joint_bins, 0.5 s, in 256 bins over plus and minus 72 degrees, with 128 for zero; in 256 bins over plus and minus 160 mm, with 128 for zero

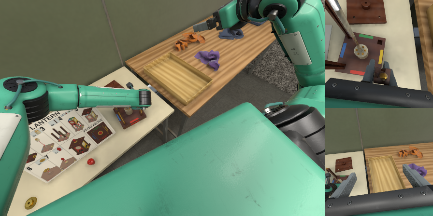R joints 17 71 22 142 -115 89 27, 469 -400 593, 85 0 -53, 14 -97 22, 110. L joints 82 -5 -121 84 -132 69 116, 583 -112 152, 56 5 -83, 10 -99 1, 20. Torso joints 782. Base. Camera 117 -36 799, 47 -25 -84, -46 -89 0

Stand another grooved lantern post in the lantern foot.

128 128 128 128 128 128 128 255 126 127 126 125 127 126 129 1 129 128 128 128
